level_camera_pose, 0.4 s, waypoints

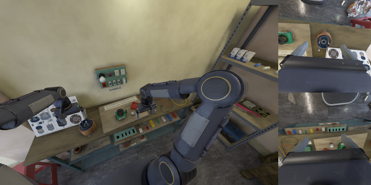R 47 559 384, 0 100 0, -92 0 -39, 110. L -414 534 333, 0 100 0, -92 0 -39, 110. Base. Camera 1497, 0 67 74, 100 0 0
R512640346500600500408500461110 L396634333500600500408500461110 B500500500

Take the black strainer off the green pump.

B578524500
